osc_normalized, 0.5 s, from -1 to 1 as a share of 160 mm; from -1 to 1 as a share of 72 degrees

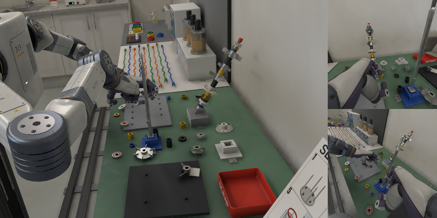R 394 -27 195, -22 35 -91, 83 55 1, 18, tips 17 24 107, 17 70 108, 7 44 74, -10 40 66, -21 39 60. L 478 131 113, 28 -60 -75, -95 -10 -29, 12, tips 18 -28 106, 18 -66 108, 7 -43 74, -10 -40 66, -22 -39 60. Camera 491 -976 612, 3 90 -43, 99 -8 -9

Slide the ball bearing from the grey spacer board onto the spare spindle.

[-0.071, 0.523, -0.417, -0.014, -0.010, 0.040, 0.53, 0.001, 0.003, -0.008, 0.000, 0.000, 0.000, 0.000, 0.000, 0.000, 0.000, 0.000, 0.000, 0.000, 0.000, 0.000, 0.092, 0.318, -0.012, 0.175, -0.103, -0.194, 0.76, 0.000, 0.000, 0.000, 0.000, 0.000, 0.000, 0.000, 0.000, 0.000, 0.000, 0.000, 0.000, 0.000, 0.000, 0.000]
